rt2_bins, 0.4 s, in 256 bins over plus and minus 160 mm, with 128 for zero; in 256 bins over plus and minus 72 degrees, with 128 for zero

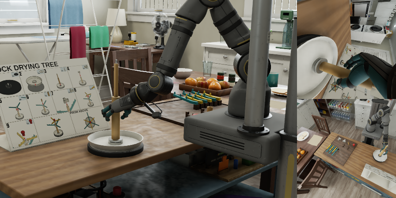R 394 277 110, 68 -32 -66, 43 90 1, 38, tips 13 14 105, 17 64 105, 4 65 105. Base. Camera -724 1235 495, 69 -69 -21, -70 -71 2

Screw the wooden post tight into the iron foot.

0 127 127 128 128 128 184 135 128 128 128 128 128 128 128 128 128 128 128 128
